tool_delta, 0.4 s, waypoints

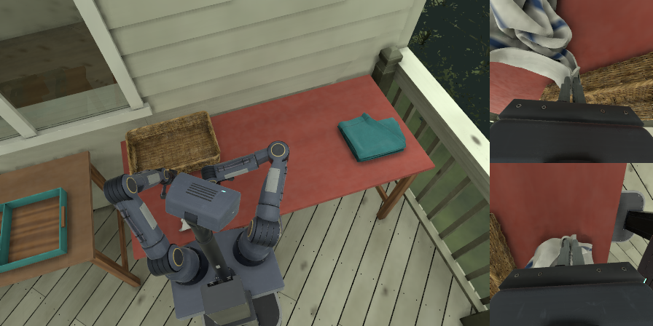R -231 1463 725, 3 100 7, 34 5 -94, 4. L -434 1465 813, 16 91 39, -95 4 31, 4. Base. Camera 2403, -6 85 52, 100 7 0

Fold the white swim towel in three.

R514491470505503474496 L496495468496500492496
